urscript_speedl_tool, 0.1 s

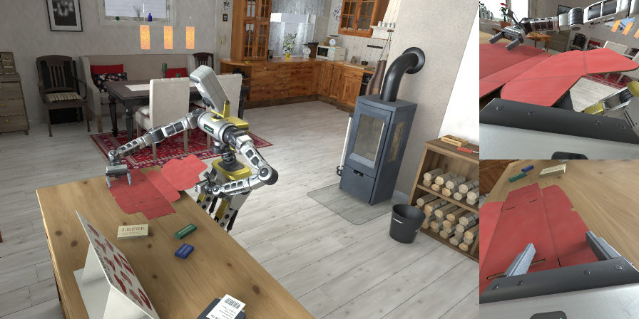R -616 948 1721, 39 46 -80, -90 0 -44, 100. L -205 910 1736, -74 9 67, 67 0 74, 0. Base. Camera 1795, 2 40 92, 100 -6 0

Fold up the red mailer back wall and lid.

speedl(in_tool([0.000, 0.000, 0.000, 0.00, 0.00, 0.00]), a=5) # right
rq_move(24) # right
speedl(in_tool([0.023, -0.203, 0.041, 0.03, -0.24, 0.01]), a=5) # left
rq_move(255) # left
set_base([0.000, 0.000, 0.00])
